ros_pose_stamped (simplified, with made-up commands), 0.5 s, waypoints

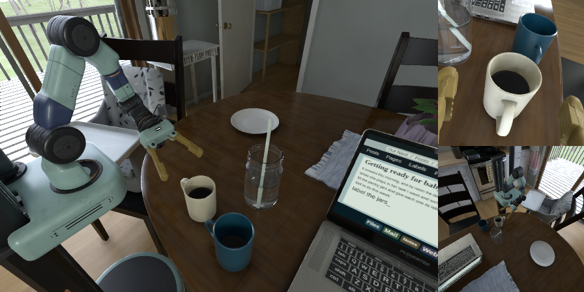R 257 -163 131, -1 -89 -45, -100 1 0, 100. Camera 18 -528 513, 57 55 -61, 68 -74 -4
pose: {position: {x: 0.2574, y: -0.1631, z: 0.1310}, orientation: {x: 0.600, y: -0.605, z: 0.369, w: 0.371}}
gripper: {position: 0.1000}

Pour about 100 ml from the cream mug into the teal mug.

pose: {position: {x: 0.2505, y: -0.1749, z: 0.1120}, orientation: {x: 0.600, y: -0.605, z: 0.370, w: 0.371}}
